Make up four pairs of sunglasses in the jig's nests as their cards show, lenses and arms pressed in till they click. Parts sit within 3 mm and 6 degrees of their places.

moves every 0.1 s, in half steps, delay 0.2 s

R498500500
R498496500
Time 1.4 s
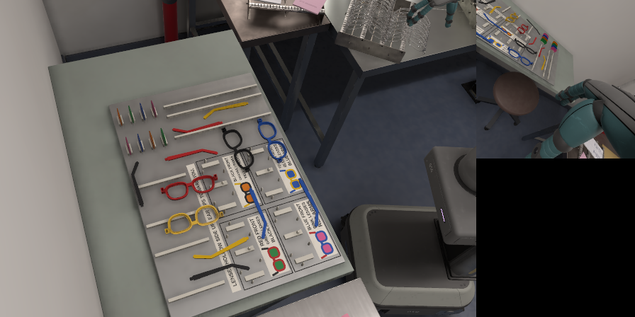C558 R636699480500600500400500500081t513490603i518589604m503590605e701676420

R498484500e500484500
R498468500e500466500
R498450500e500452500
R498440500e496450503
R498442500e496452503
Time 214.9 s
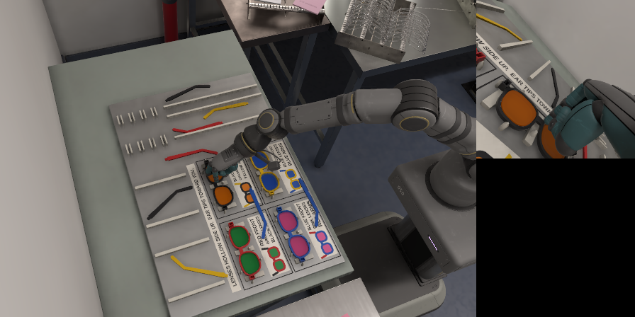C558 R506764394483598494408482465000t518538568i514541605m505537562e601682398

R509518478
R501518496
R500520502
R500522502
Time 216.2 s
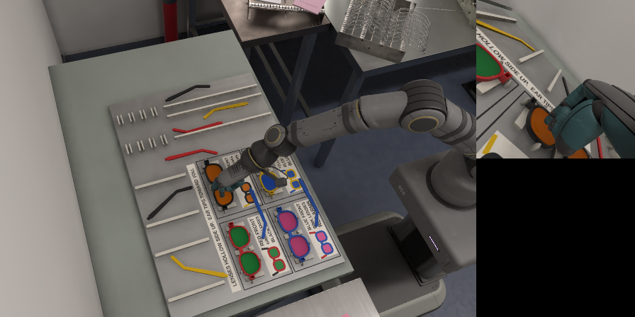C558 R509767386483598494408482465000t518538568i514541605m505537562e603680395

R524456436
R532468418
R536494405
R536520407
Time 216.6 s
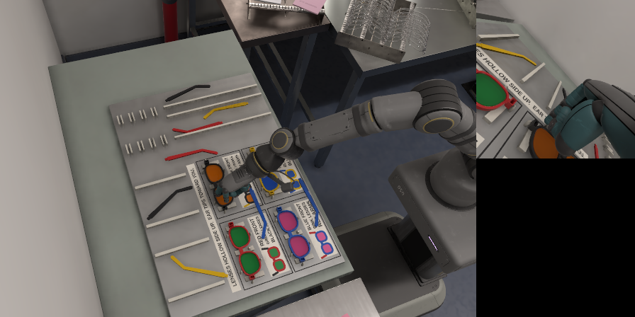C558 R512759378484598494408482465000t518538568i514541605m505537562e607674391

R531538422
R524544444
R513538466
R504528485
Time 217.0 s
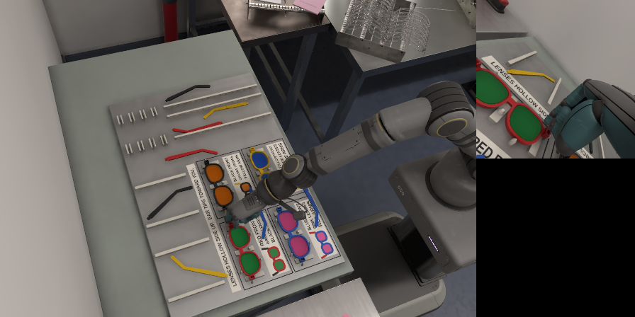C558 R518762362484598494408483465000t518538568i514541605m505537562e609672388

R500520498
R498518502
R500524502
R498530502
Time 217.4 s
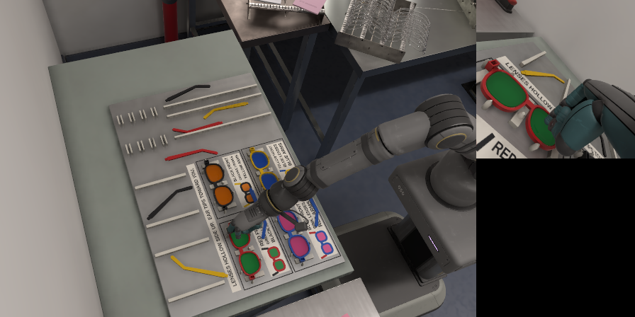C558 R519767359483598494408482465000t518538568i514540605m505537562e608674382

hold
hold
hold
R505506493
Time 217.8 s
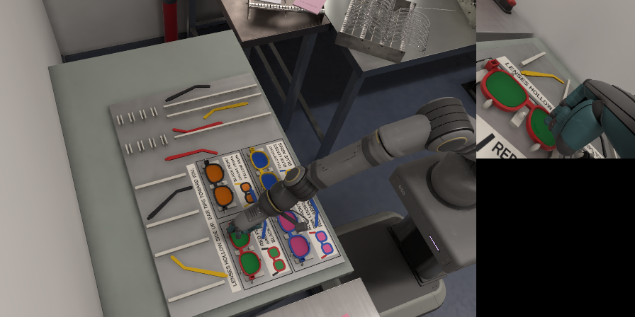C558 R519767358482598493408481465000t518538568i515539604m505537562e608674380

R509488480
R518482457
R524482436
R531494428
R528504431
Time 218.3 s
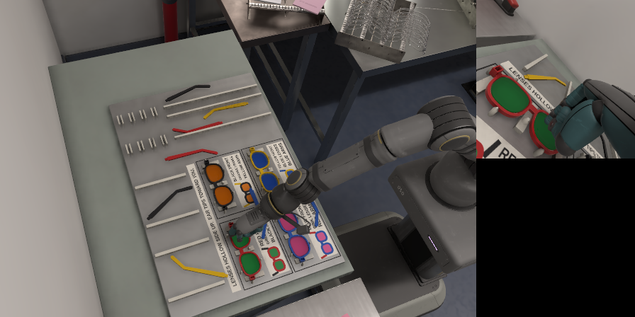C558 R521765354484598494408482465000t518538568i514541605m505537562e611672378

R517512455
R507516479
R501518496
R500520500
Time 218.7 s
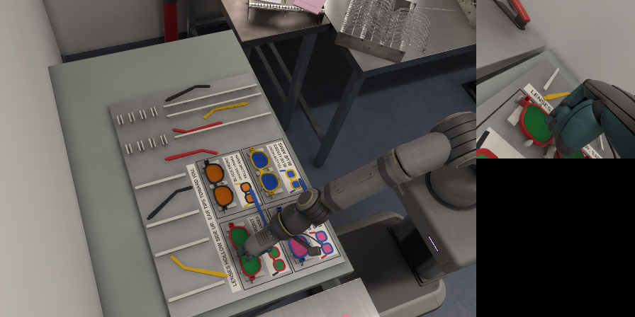C558 R526766343484598494408483465000t518538568i514541605m505537562e614673370

R500524502
R500530502
hold
hold
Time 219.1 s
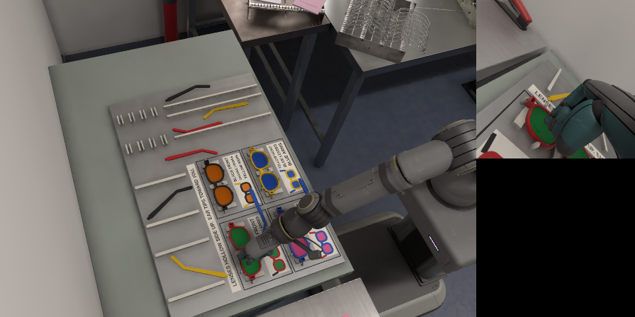C558 R526767342483598493408481465000t518538568i514540605m505537562e614674367

hold
R500506500
R502484500
R500466500
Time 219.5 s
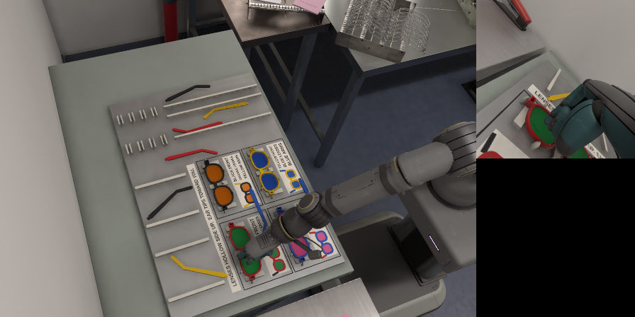C558 R526767342482598493408481465000t518538568i515540604m505537562e614674367

R500452500
R500466502
R498484502
hold
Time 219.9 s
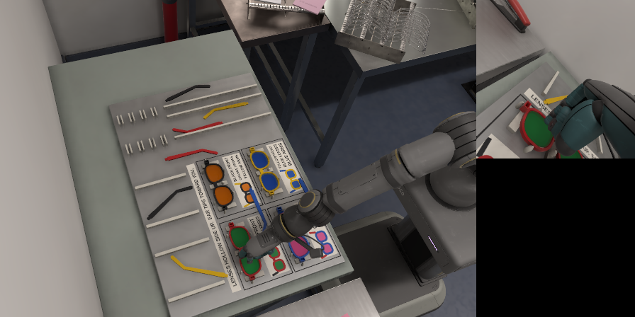C558 R526762342484598494408482465000t518538568i514541605m505537562e615671372

hold
hold
hold
Rt500500507i499507502
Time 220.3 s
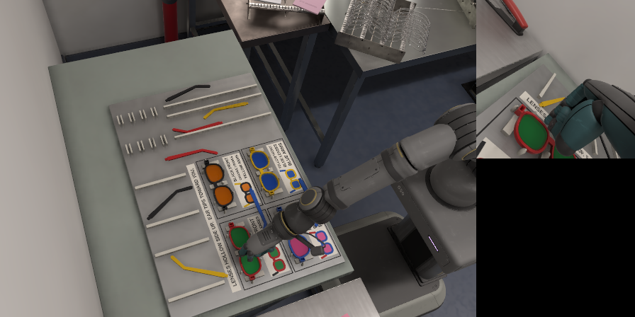C558 R526760342484598494408483465000t518538568i514541605m505537562e615670374

Rt498492525i498523504
Rt496472535i498538501
Rt496457527i500539497
Rt497461512i500528496
Rt499475501
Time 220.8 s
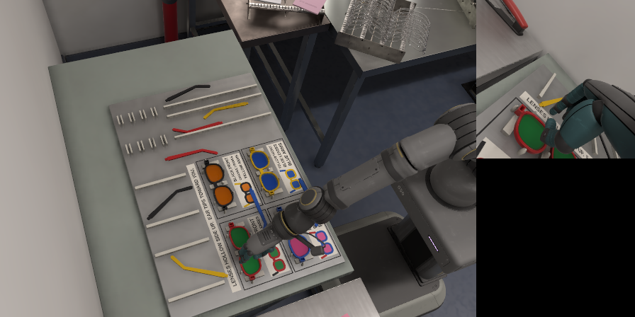C558 R526760342484598494408483465017t515523598i512568608m505537562e615670374

Ri500507498
hold
hold
R524502523502500498500t500506501i500498501e513486508
R548504547501498496500t500510499i500492501
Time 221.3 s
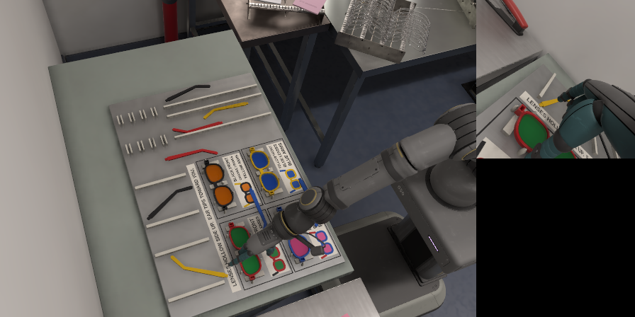C558 R526760342484598494408483465061t513490603i513589604m505537562e615670374

R572504572501498496500t500513494i500489497
R584506582503498493500t500513488i500489492
R590508587503498491500t500510488i500488487
R593510589503498491500t500510492i500490490
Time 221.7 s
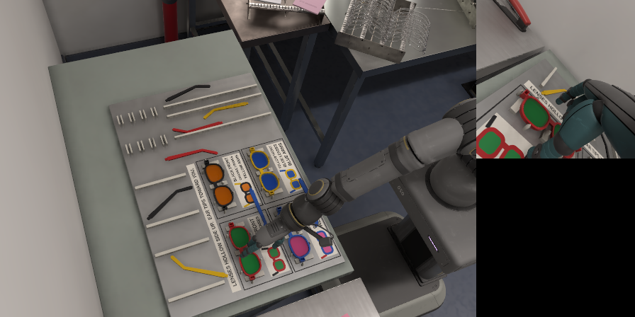C558 R535761351486599495408485464042t513503601i513578603m505537562e622664375

R593510591503498491500t501510496i501490494
R591510589503498491500t501509499i501491499
R588508586503498491500t501511500i501489500
R581508579503498491500i501495500
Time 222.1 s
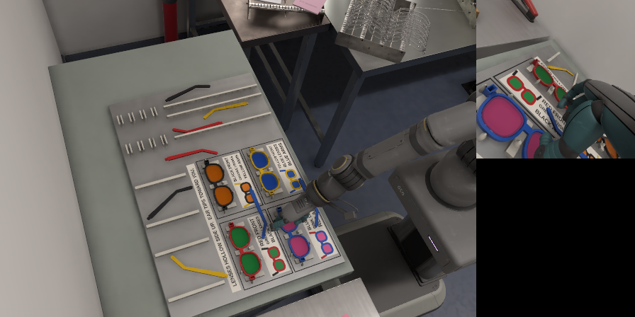C558 R550763365489599496408489463025t513514591i513566592m505537562e628659380

R567508565503500493500i501495500
R548506547503500495500t500499500i500499500
R526504526t499495499i500495499m500500499
Rt500497499i500498500m501500500
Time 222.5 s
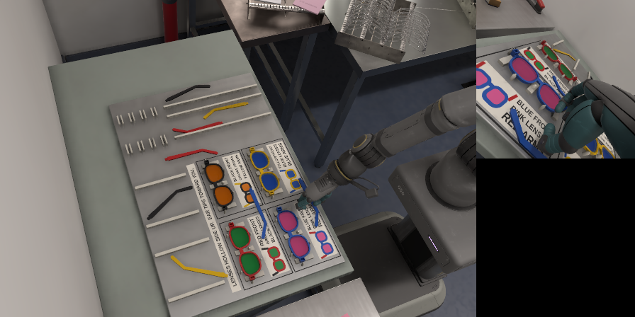C558 R565764380494600498408493462010t514524591i514557592m505537562e635655386

Rt500501500i500499500
Rt501504499i501497499m500500499
Rt500501500i500499500m500500501
R498502500t500501499i500498499m500500501
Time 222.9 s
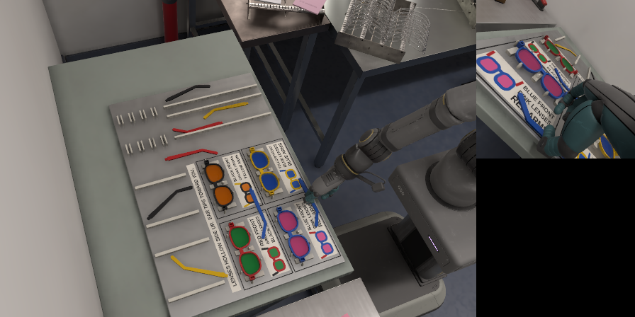C558 R568764383495600498408494462011t514522590i515554592m506537562e636654388

R498520500500500498500t500501500i500501500m500500501
R498538502t500502499i500498499
R498544502t501505498i501495498m500500498e455520487
R498536502t500501501i500501501m499500500e462518490
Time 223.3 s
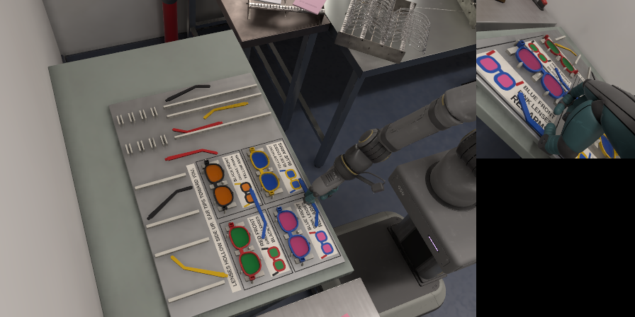C558 R568765383495600498408495462008t514524590i515553591m506536562e635654387

R500526500
R500518500m500500501
hold
Rt500499500
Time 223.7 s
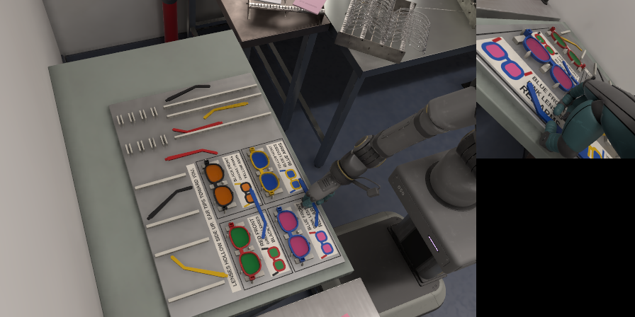C558 R568772383496600498408495462006t515526590i515552591m505536562e628658385

R498504500
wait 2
Rt500502501i500498500
Rt500504501i500496501
hold
Ri500495500
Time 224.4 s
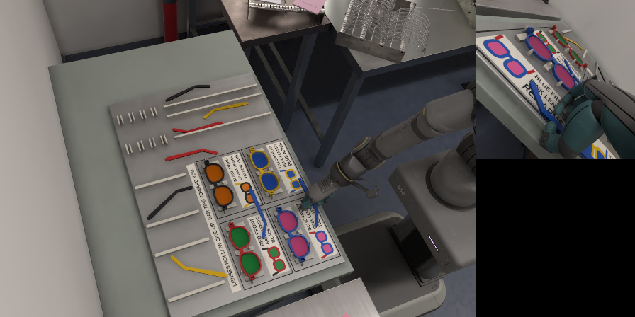C558 R568773383495600498408495462006t515526590i515553591m505536562e627658384

Ri501494500
Rt500503500
Ri501495500
Rt500503500i501495500
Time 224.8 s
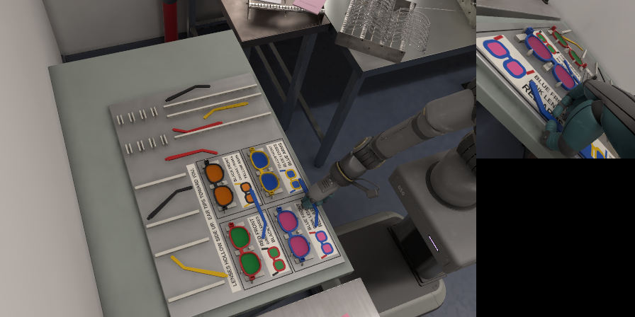C558 R568773383495600498408495462002t515528591i515548592m505536562e627658384

Rt500499500i500499500
Rt500502498i500498498m500500499
Rt500503498i500497498m500500498
R500502502m500500497
Rt501504499i501496499m500500497
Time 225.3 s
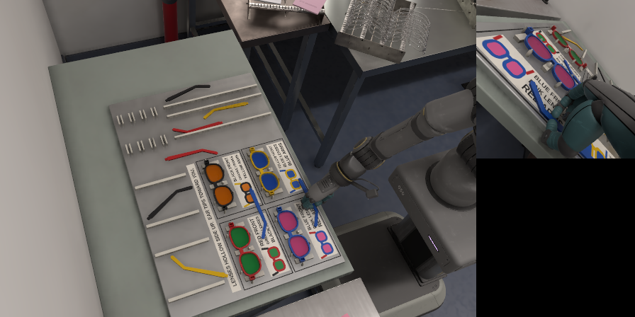C558 R568773383495600498408495462000t514529590i516546591m505536561e627658384

R500500502i501495498m500500497
Rt501505498m500500497
R500498500t501506497i501494497
R500496500m500500497
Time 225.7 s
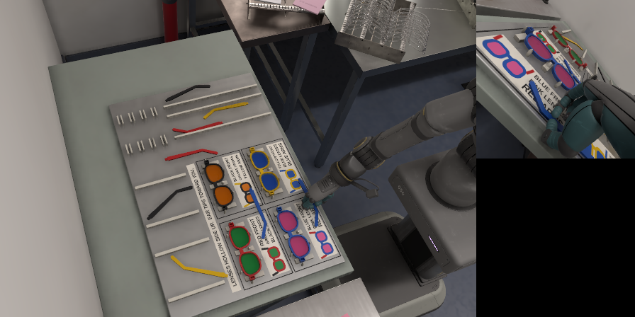C558 R568773383495600498408495462000t515529590i516546591m505537558e627658384

R500488500
R500476500
R500464502m500501498
R498458500
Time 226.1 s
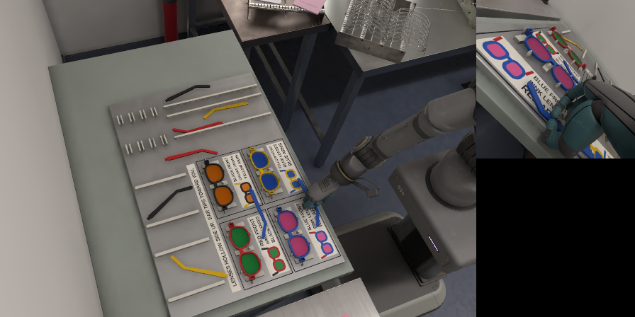C558 R568772383495600498408495462000t515529590i517546592m505537555e628658385

R498470502
hold
hold
hold
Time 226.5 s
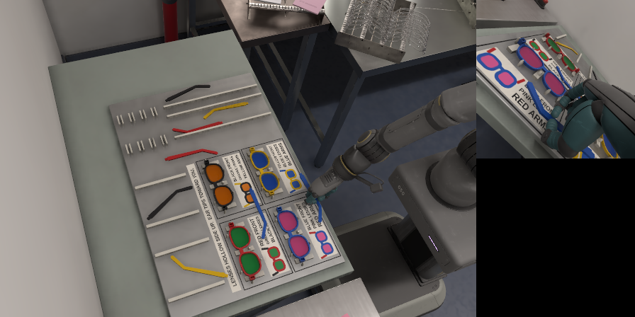C558 R568766384495600498408495462000t515529590i517546592m505538553e634654388

R500488498
R500474498
R500458498
R500450500
R498462502
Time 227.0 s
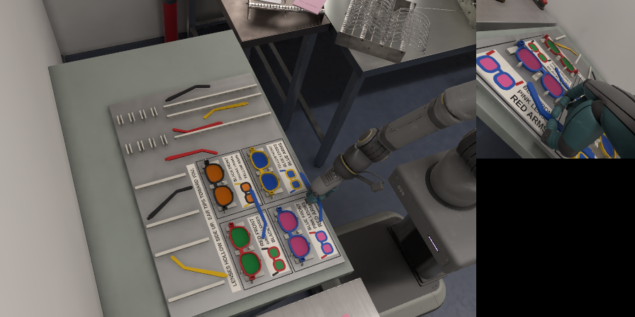C558 R568764383495600498408495462000t515529590i517546592m505538553e636653389

hold
hold
hold
hold
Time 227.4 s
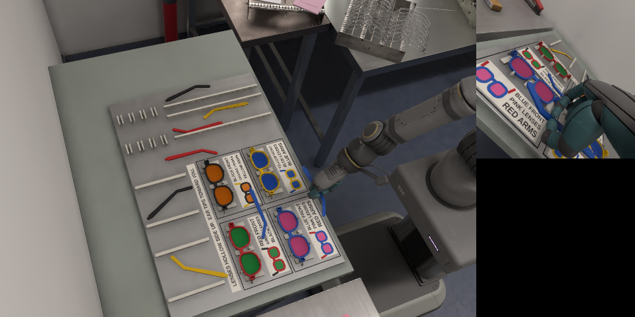C558 R568757383495600498408495462000t515529590i517546592m505538553e643651392

B501499500
B505493500
B513483500
B521470500
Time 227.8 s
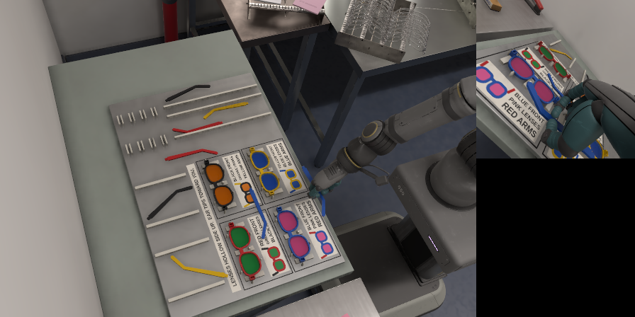C558 R568757384495600498408495462000t515529590i517546592m505538553e643651392

B528461500
B533455501
B534453501
B532455500
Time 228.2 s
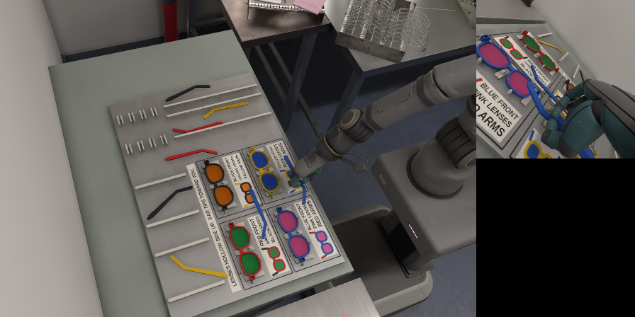C558 R554757393495600498408495462000t515529590i517546592m505538553e631651399

B528461500
B522470500
B513482500
B507493500
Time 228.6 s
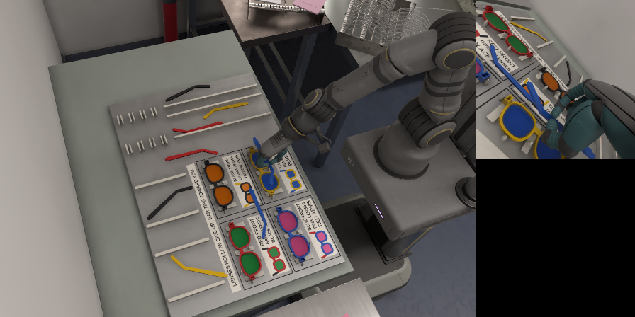C558 R534757406496600498408495461000t515529590i517546592m505538553e609651414

B512495500
B524491500
B532488500
B529489500
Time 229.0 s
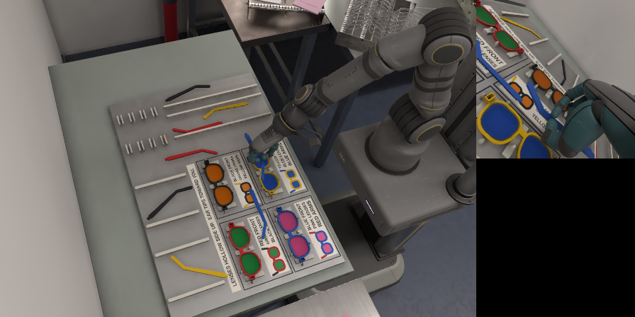C558 R530757407495600498408495461000t515529590i517546592m505538553e605651415

B515494500
hold
hold
hold
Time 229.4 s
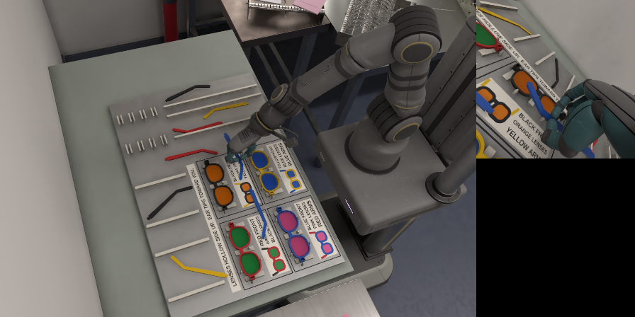C558 R518758407496600498408496461000t515529590i517546592m505538553e594651415

hold
hold
hold
R500494502503492493500
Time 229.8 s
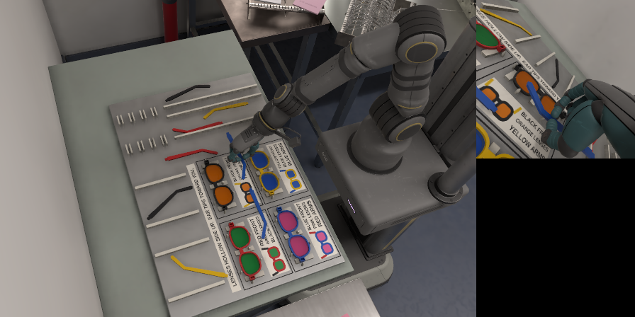C558 R519757407495600498408495462000t515529590i517546592m505538553e594651415

R499490504506484485500
R499488508510472476500
R502490510513464468500
R504492512517458463500
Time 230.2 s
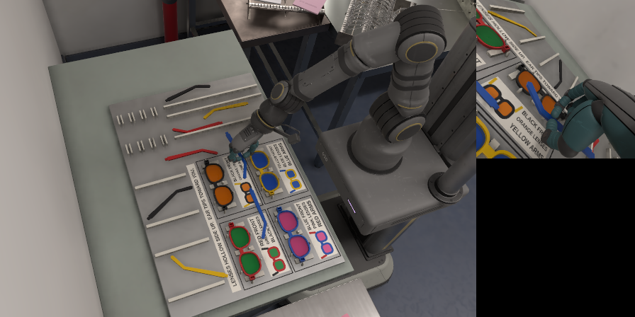C558 R519756407501600500410501456000t515529590i517546592m505538553e594651415

R506494513518456461500
R506494513518454461500
R506492513518454459500
R506492513516456459500
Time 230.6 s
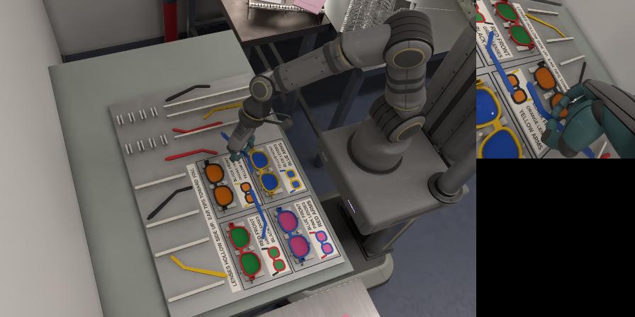C558 R521754410524596515431528433000t515529590i517546592m505538553e586654412

R506492511516456461500
R505494509516454461500
R505494509516454461500
R505494509516454461500
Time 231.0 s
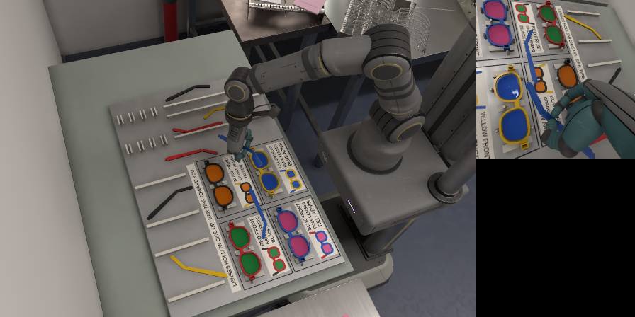C558 R523753412538587532458547423000t515529590i517546592m505538553e579657409

R507494509516456461500
R509494509516456461500
R509494509516456461500
R509494509516454461500t502506498m500500499
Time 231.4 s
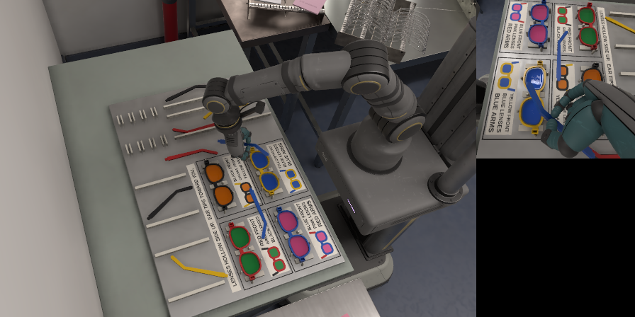C558 R524751415546572552494561421000t515529590i517546592m505538553e570664404

R509496509516454461500
R510496511516454461500e475538467
R510494511516456461500e481536467
R512494510516456461500
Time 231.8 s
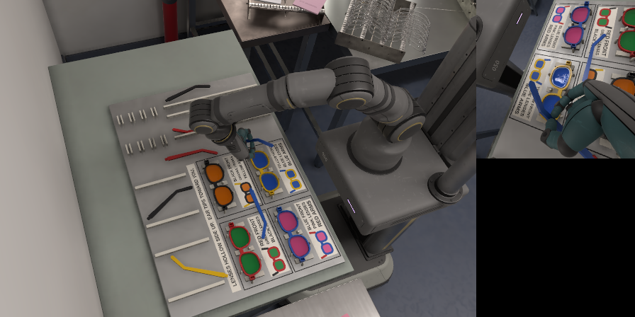C558 R526749417542552574537565434000t516529591i517545592m505538552e563672398

R512494510516456461500
R512494510516454461500
R512494512516454461500
R514494512517454463500
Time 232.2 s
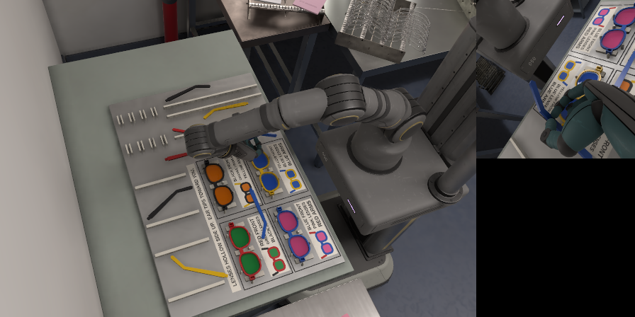C558 R528748419532536588565559452000t516529591i517545592m505538552e561677394

R514494512517456463500
R514494512516456461500
R514492514518456461500
R514492514518454461500
